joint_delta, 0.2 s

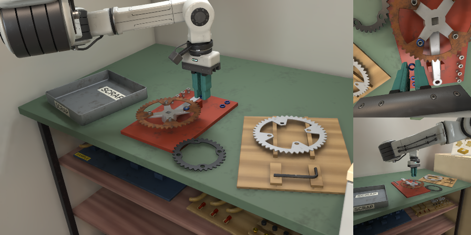R joints -67 72 90 101 -73 -94 -47, 759 109 88, -1 -1 -100, -25 97 0, 16. Torso joints 524. Base. Camera 131 -680 575, 49 72 -48, 80 -60 -9

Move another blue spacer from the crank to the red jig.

R552498492407509523540484 B500500500
